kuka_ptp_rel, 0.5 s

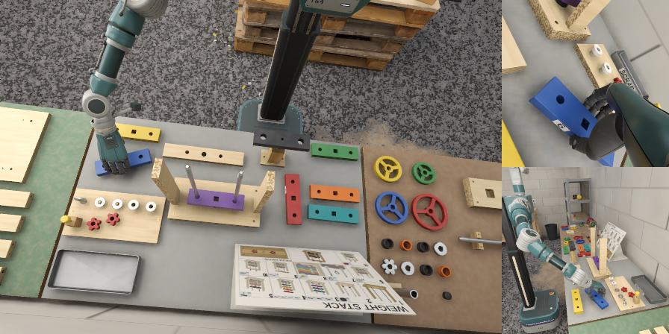R joints 32 67 -63 48 140 -35 -91, 484 -572 25, 8 -13 -99, 88 47 1, 42, tips 18 19 124, 21 77 125, 4 76 125, -13 75 121, -28 72 109. Torso joints 761. Base. Camera 792 -202 933, -35 7 -93, -8 99 10

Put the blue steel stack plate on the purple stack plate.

PTP_REL {A1 8.69, A2 12.42, A3 -5.48, A4 22.87, A5 -18.16, A6 4.88, A7 28.14}
GRIP(27.9)
SET_thumb({thumb_x -1.3, thumb_y 1.2, thumb_z -0.6})
